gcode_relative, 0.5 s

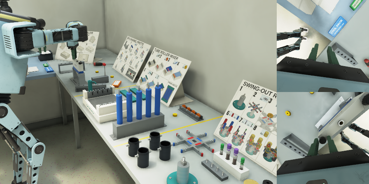R 511 -15 975, 0 -1 -100, -80 -59 0, 29. L 418 267 993, -1 1 -100, 100 1 -1, 30. Base. Camera -666 -1689 1508, 69 61 -38, 66 -75 0

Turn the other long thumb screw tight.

T1 G91 G1 X-0.3 Y0.1 Z-0.3 A0.0 B0.5 C63.0 S29.4
